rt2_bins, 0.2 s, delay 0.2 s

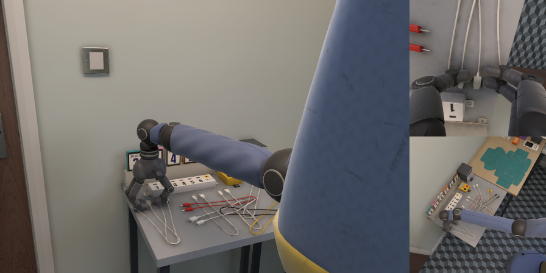R 911 -262 4, 0 0 -100, 30 95 0, 21, tips 0 -22 158, 15 21 160, -15 21 160. Base. Camera 48 349 602, 67 -67 -31, -70 -72 4

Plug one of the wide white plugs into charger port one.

0 128 128 127 128 128 128 219 128 128 128 128 128 128 128 128 128 128 128 128
